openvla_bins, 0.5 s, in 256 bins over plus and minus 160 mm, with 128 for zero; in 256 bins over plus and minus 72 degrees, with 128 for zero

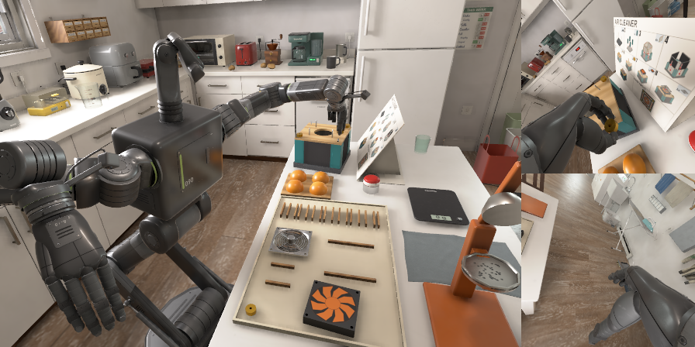R -245 185 497, 5 88 47, 66 32 -68, 96, tips 15 -12 123, 21 106 124, 4 106 125, -13 107 122, -28 104 102. L 323 -176 1304, 6 88 47, -30 47 -83, 20, tips 15 -29 124, 24 -65 125, 6 -64 125, -10 -43 56, -22 -42 51. Base. Camera 1452, -6 -88 -47

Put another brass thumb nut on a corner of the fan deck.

128 128 128 128 128 128 255 128 128 128 128 128 128 128 128 128 128 128 128 128 128 128 132 116 161 129 141 135 14 128 128 128 128 128 128 128 128 128 128 128 128 128 128 128 128 128 128
